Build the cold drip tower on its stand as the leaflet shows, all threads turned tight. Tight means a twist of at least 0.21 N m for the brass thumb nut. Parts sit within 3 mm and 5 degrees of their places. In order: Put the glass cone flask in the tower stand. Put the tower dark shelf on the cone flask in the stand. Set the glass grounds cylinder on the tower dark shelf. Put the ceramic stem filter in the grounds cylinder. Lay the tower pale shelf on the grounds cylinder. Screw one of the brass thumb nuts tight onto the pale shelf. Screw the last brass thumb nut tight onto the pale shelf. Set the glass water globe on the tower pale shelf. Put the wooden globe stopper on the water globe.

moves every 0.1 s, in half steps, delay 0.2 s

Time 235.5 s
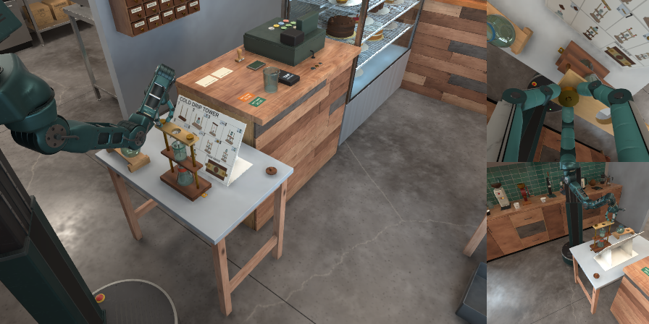C542 R410717561500600500584500446029t500479651i520512652m479512652e398687498

Rt500501501i498499500m502499500
Rt500503500i496498500m504498500
Rt500504500
Rt500505500i496498500m501499500
Ri501500500m499500500
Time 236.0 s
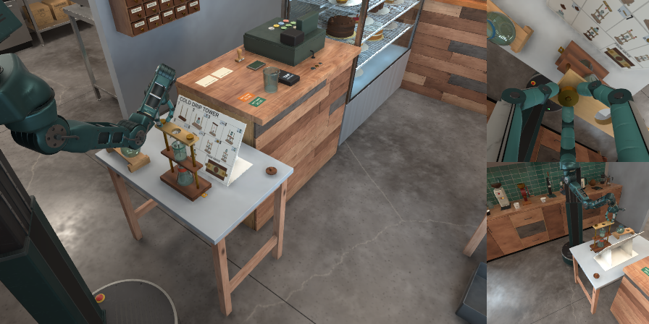C542 R410717561500600500585500447029t500477652i520511652m480512652e398687498

Rt500505498i492496497m508496497
Rt500515492i479488488m522487488
Rt500519489i472484482m528484483
R500500500500504500500
R500498500500524500500t500519489m526485483
R500498500500544500500t500521489i473485482m527484482
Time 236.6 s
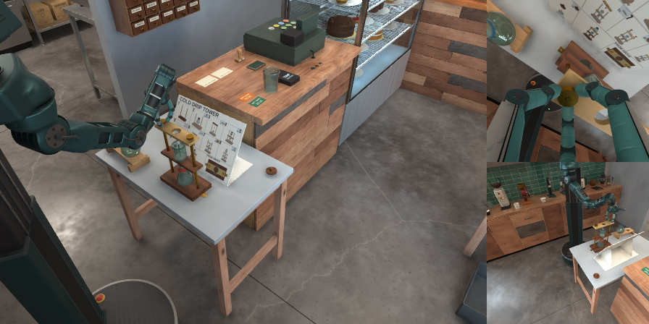C542 R410717561500600500585500447023t500481652i517510652m482510652e398687498

R500498500502556501500t500523486i470483478m530483478
R500498500502560501500t500526485i467481475m533481475
R500498500501560498500t500526484i466481474m534481474
R502498501501560498500m533481475
R502498501500562500500t500525485
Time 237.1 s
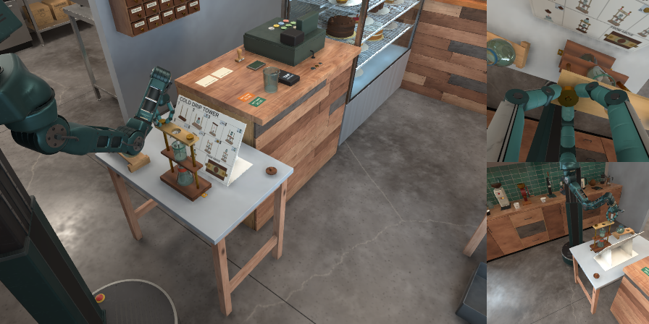C542 R410717561500600500560500420022t500482651i517510652m483510652e396692495

R502498499500560500500
R503498497500546500500
R501498496500532500500
R501498496500524500500
R501498496500522500500
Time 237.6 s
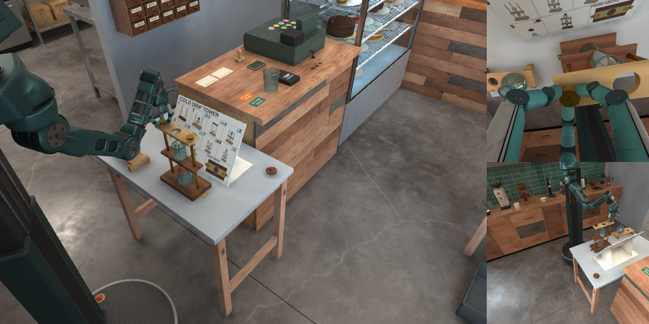C542 R410717562500600500515500401021t500483651i518510652m483510651e391696493

R499498496500522500500
R497498497500520500500
hold
R497500497500506500500
Rt500523486i467483474m535481474
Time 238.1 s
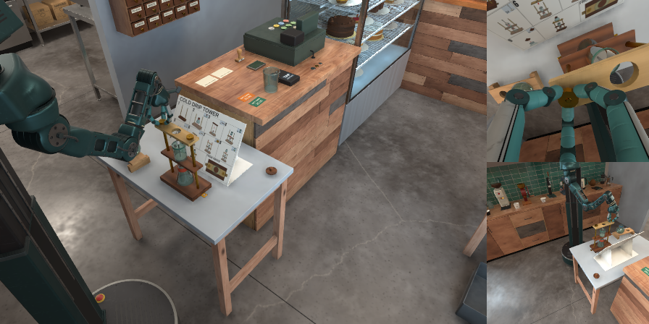C542 R410717561500600500496500400021t500483650i516509652m481511652e390697493

Ri467483474m536481474
Rt500518490i474486482m528485482
R494498498t500506497i490495495m511494495
Rt500499500i501500500m500500501
R494496498t500499500m499500500
R494494498t500498500i501501500m499501500
R496482499t500498499i501501499m499501499
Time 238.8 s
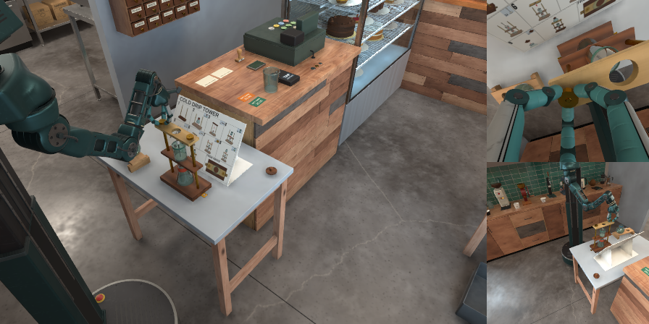C542 R410716561500600500494500400023t500482651i516509652m480511652e390697493

R496468499t500494500i505503499m496503499
R491462502500498500500t500487501i511506499m491505500
R482466505502494499500t500482502i515509501m487508501
R459478513509488496500t500480502i517510501m484509501
R435488523516482496500t500481501i517510501m483510500
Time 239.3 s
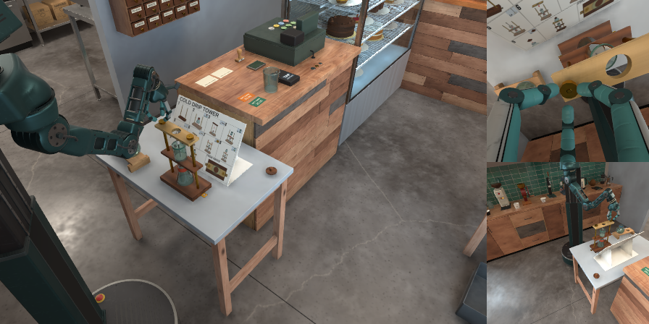C542 R409711561500600501494501400036t500475651i522513652m476514652e390695495

R417502528520476495500t500481500i517510500m483510500
R410516530523474494500t500481500i517510500m483510500
R414536531524476496500t500484500i515508500m486508500
R421554527525480499500
R429572523527480500500
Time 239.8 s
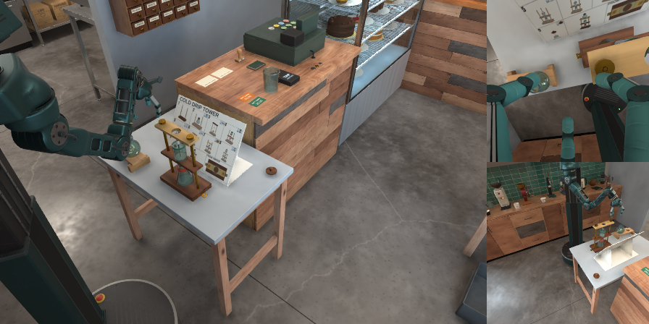C542 R392709568503599515511515402093t500445653i547527653m453527653e381699494

R434582519525478499500
R437588515523476498500
R438592511520474495500
R441594510519472493500
R443596511519472491500
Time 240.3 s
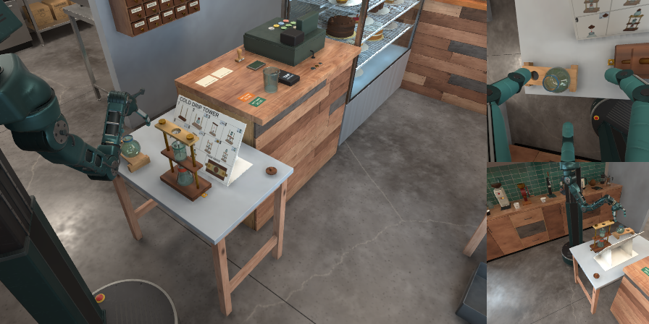C542 R373727575500593537530535411113t500435653i556533653m444532653e373710480

R450596515517476490500
R458592517513480491500
R474574518510486495500
R485552515
R495526509502498499500
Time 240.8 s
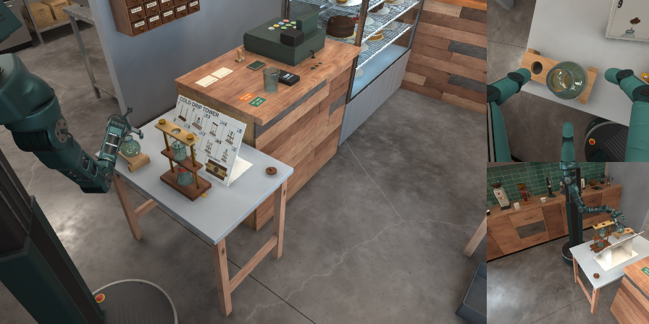C542 R359752579497587550552544427113t500435653i556533653m444532653e369715471

hold
hold
hold
R500518506
R500536515499498502500
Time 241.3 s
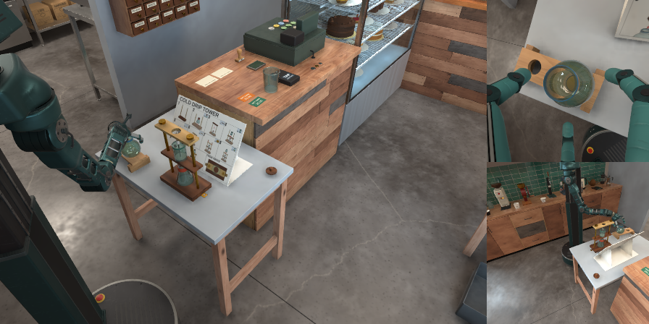C542 R357759581497586552555545430113t500435653i556533653m444532653e368714472

R500550521
R500554523
R499546518
R498530514
R498514506
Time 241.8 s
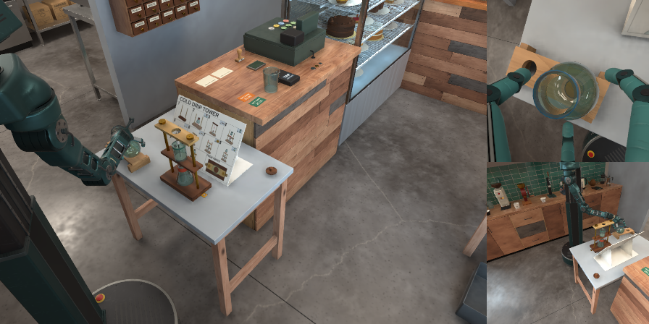C542 R357769584496586551555545430113t500435653i556533653m444532653e368711478

hold
R500500500
hold
hold
Rt500504500i499499500m502499500
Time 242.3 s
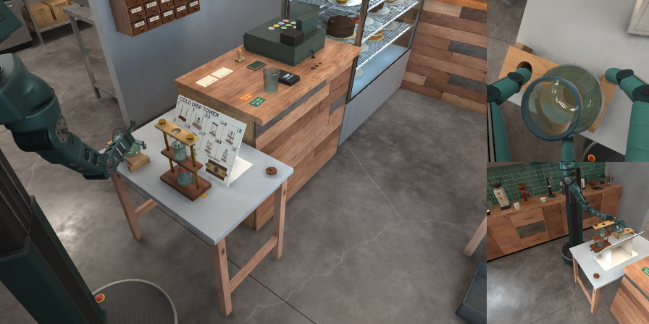C542 R357773586496586551555545430113t500435653i556533653m444532653e368709482

Rt500506500i497498500m503498500
hold
Ri497498500m504498500
Ri497498500m504498500
Ri497498500
Rt500501500i497498500m504498500
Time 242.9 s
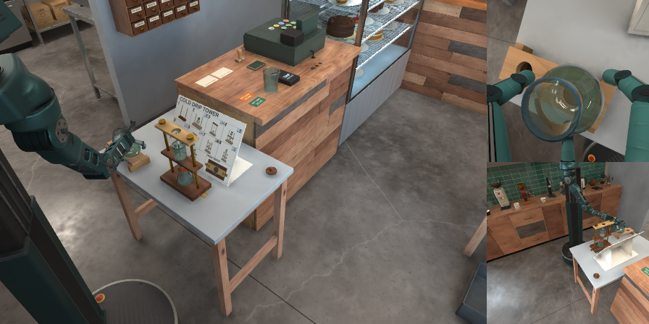C542 R357773586496586551555545430104t500441653i553531653m448530653e368709482

Rt500502500i497498500m504498500
Rt500503500i496498500m504498500
Rt500503500i496498500m504498500
Rt500503500i496498500m504498500
Rt500503500i501500500m499500500
Rt500503500
Rt500503500
Rt500504500
Rt500504500
Rt500502500i497498500m504498500
Rt500505499i492495499m508495499
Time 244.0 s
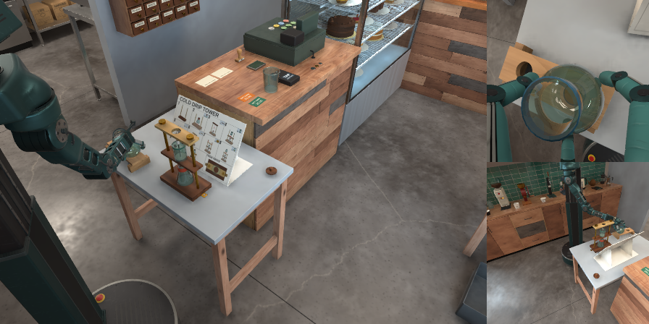C542 R357773586496586551555545430093t500448653i549529653m452528653e368709482

Rt500508499i487492499m513493499
Ri488493499
Rt500508499
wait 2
R501484498
R501466498
R502444499502500501500
R504428495
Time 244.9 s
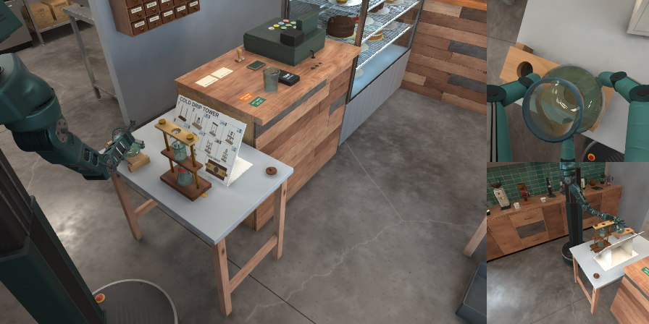C542 R357771586496586551556545430090t500449652i548528652m453527653e368709482

R513414483
R523406471500502500500
R530406461500504500500
R532406455500506500500
R537408452
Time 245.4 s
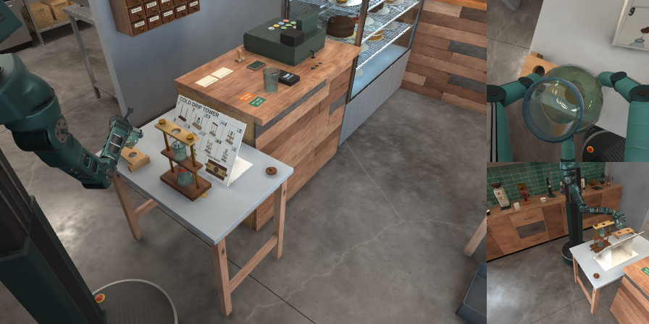C542 R360751582496585552555545430090t500449652i548528652m453527653e369713474

R537410452500504500500
R539412451500504500500
R541412451500504500500
R545414451500506500500
R550416450500506500500
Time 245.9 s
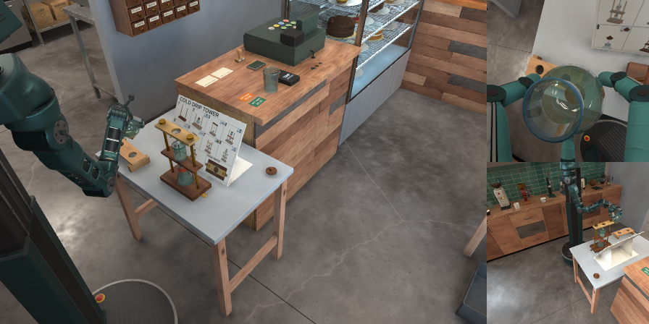C542 R370727569498585552552545427090t500449652i548528652m453527653e372716468

R554422449498508499500
R560426451498508499500
R569432455500510500500
R577438458500512500500
R586450462500516500500
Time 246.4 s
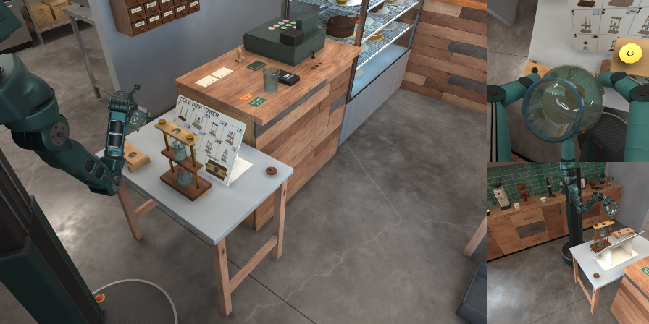C542 R385707556502586552546545424090t500449652i548528652m453527653e377715470

R594462469500518500500
R600476479501522498500
R602488486499526498500
R596502492498526499500
R584510497500524500500i489492499m511493499
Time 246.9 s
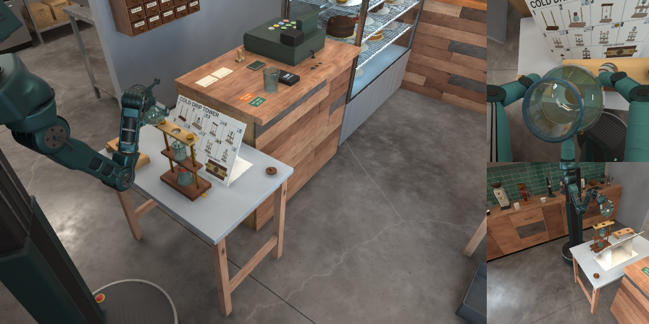C542 R409697548511585551532545417090t500449652i548528652m453527653e389712472

R561518499501518498500i489492499m511493499
R538520498501510498500i490492499m511493499
R517514499i490492499m511493499
R504504499500502500500i490492499m511493499
R498498499i490492499m511493499
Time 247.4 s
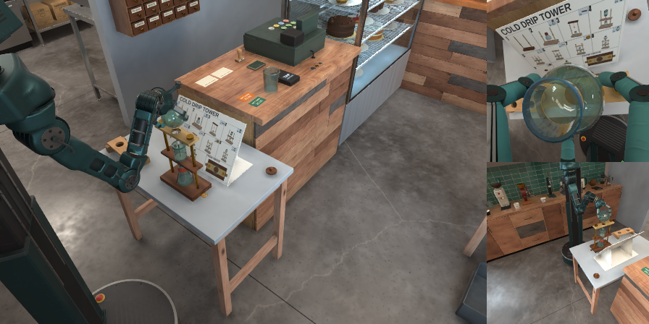C542 R426701547519586548519545413090t500449652i548528652m453527653e393711470

Ri490492499m511493499
Ri490492499m511493499
Ri490492499m510493499
Ri490492499m510493499
R498498501i490492499m510493499
R498500501i490492499m511493499
R498504501i490492499m510493499
R498510499499500498500i490492499m510493499
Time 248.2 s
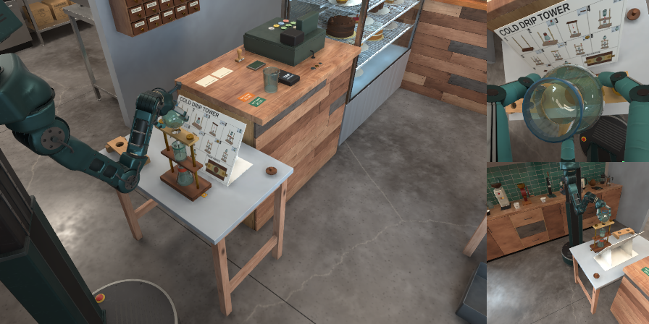C542 R426702547519586548518545413090t500449652i548528652m453527653e393711470

R498510499i490492499m510493499
R498510499i490492499m510492499
R500510500i490492499m510492499
R500510500i490492499m510492499
R500510500i490492499m510492499
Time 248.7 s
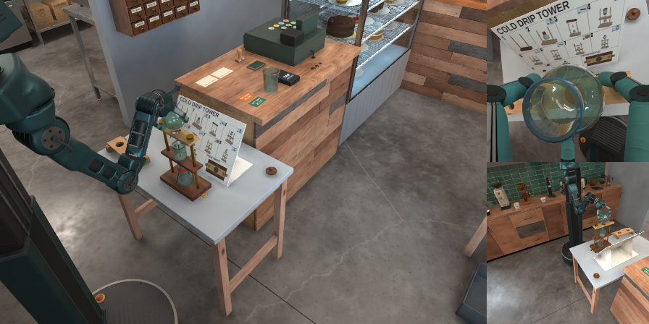C542 R426704547520586547519544412090t500449652i548528652m453527653e392712469

R498510499i490492499m510492499
R498510499i490492499m510492499
R500510500i490492499m510492499
R501510498i490492499m510492499
R501508498i490492499m510492499
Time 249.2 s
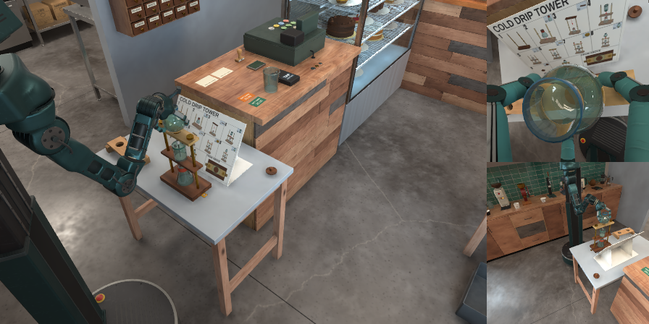C542 R425707547520586547519544412090t500449652i548528652m453527653e391713468

R499508498i490492499m510492499
R498506499i490492499m510492499
Ri490491499m510492499
R500502500i490491499m510492499
Ri490491499m510492499
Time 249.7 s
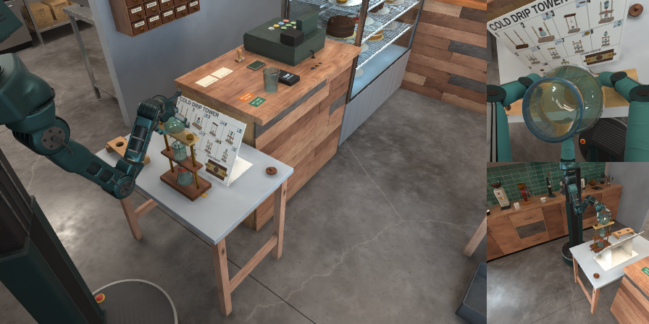C542 R426709547520586548519544412090t500449652i548528652m453527653e390714466

Rt500507499i491492499m509493499
Rt500503500i495496500m505497500
Rt500500501i500500501m499500500
R500500500t500499500i501501500
R500498500t500499500i501501500m498501500
R499490498t500498499i502501499m498501500
R496476493t500497500i503502500m497502500
R494464486t500490500i506504500m493504500
R493456481i504502500m495503500
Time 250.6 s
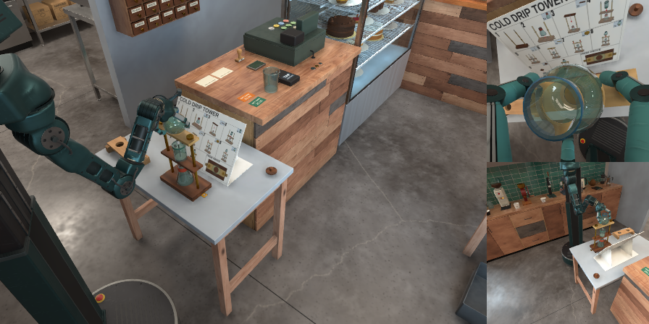C542 R425709547520586547519544412094t500447653i550529653m452528652e390714466

R495458482t500494500i502501500
R496464486
R498478493
R499490498
hold
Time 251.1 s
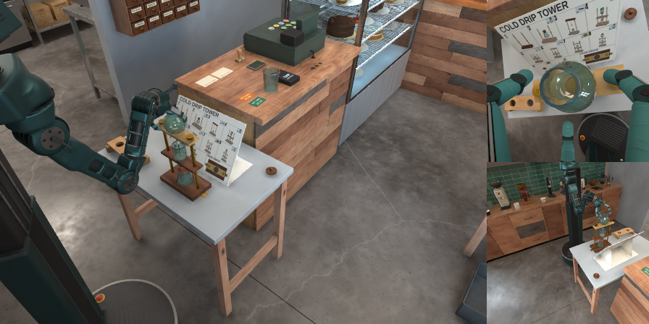C542 R424699543520586548519544412108t500438653i554531653m446531652e393711470

hold
R501498496t500502500
R509488484500502500500t500509500i495497500m505497500
R518474468501504502500t500514500i490494500m510494500
R525466457501506502500t500510500i490494500m510494500
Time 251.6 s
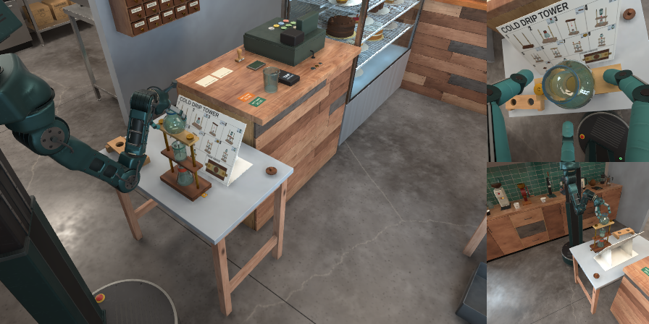C542 R424697542520586547519544412107t500439653i554531653m446531652e394711470

R530470453500510500500i490494500m510494500
R534488454500512500500t500502500i490494500m510494500
R539510457498514501500t500504500i490494500m510494500
R550536456498516501500t500509500i490494500m510494500
R559556455498520501500t500512500i489494500m510494500
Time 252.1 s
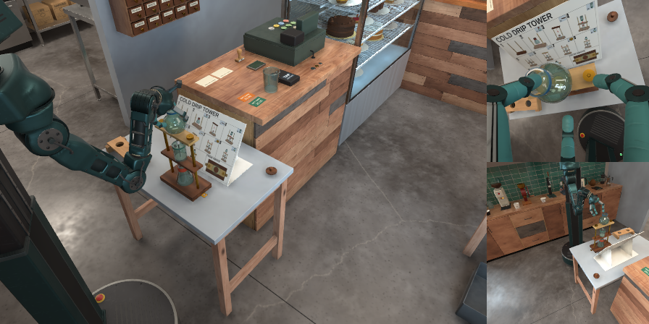C542 R431692531523586547511545411077t500451653i540523653m460523653e399709469

R562572458498522501500t500512500i489494500m511494500
R561578461498522499500t500512500i489494500m511494500
R560582465496522499500t500513500i495497500m505497500
R557584467496522501500t500506500i495497500m505497500
R557586469498522501500t500506500
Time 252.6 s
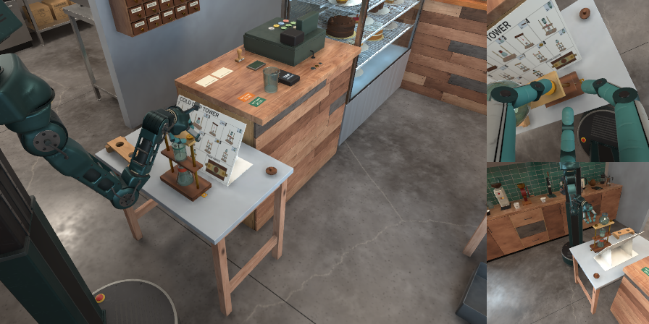C542 R447708520530587540494543410043t500467653i525515653m475514653e395715457

R555586468497522503500t500502499i495497499m505497499
R553586469494520505500t500506498i491495497m508495497
R553588469494520505500t500501500i499500500m501500500
R549590468494520507500
R546590470493520510500t500499501
